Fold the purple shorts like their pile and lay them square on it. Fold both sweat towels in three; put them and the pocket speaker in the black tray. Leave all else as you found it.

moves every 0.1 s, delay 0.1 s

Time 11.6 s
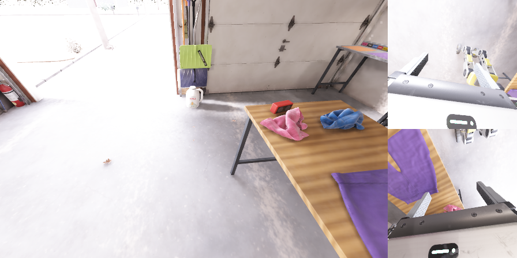C542 R584526284500600500400500508110e624504230 L409524299500600500600500492110e388482233 E505542

B505500546
R500500500 L501500501 B505500541
B504500536
B503500531
B502500525
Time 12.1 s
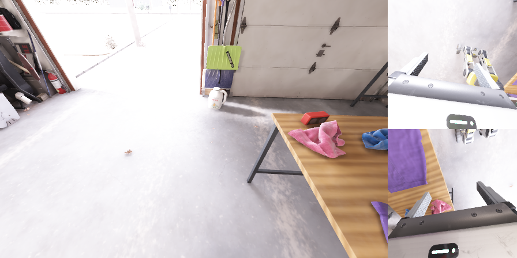C542 R585526284500600500400500508110e623505231 L409524299500600500600500492110e388482232 E505542

B502500520
B501500514
R501500499 L500500501 B501500508
B501500501
R500500500 B501500495
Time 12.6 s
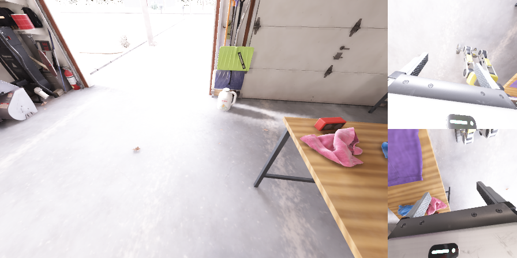C542 R585526284500600500400500508110e624505233 L409524299500600500600500492110e388481231 E505542

B501500488
B502500481
B504500474
L501500501 B505500468
B505500461
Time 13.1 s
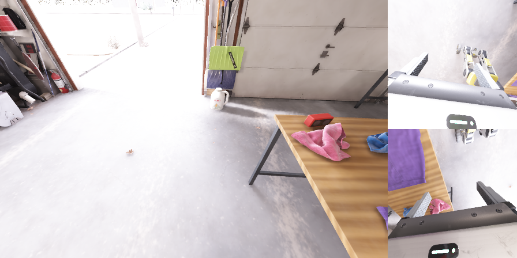C542 R585526284500600500400500508110e623505234 L409524299500600500600500492110e388481230 E505542

B506500455
B507500449
B508500444
B508499438
L501500500 B509499434
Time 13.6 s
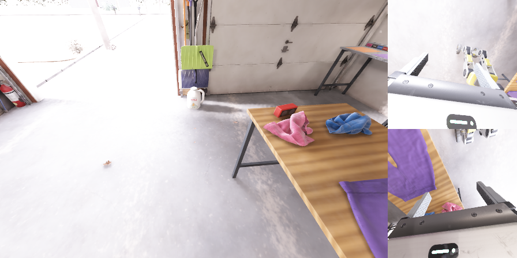C542 R585526284500600500400500508110e623505235 L409524299500600500600500492110e388481228 E505542

B509499429
B510500425
B510499422
B511499420
B511499417
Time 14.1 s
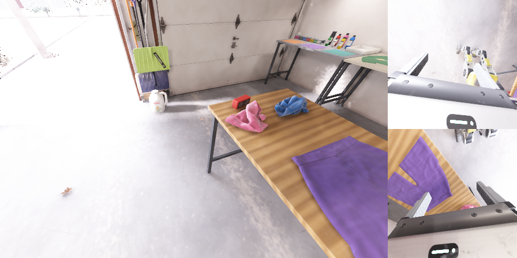C542 R585526284500600500400500508110e623505236 L410524299500600500600500492110e388481228 E505542

B511499415
B511499414
R500500499 L500500500 B512499414
B512499414
B511499415
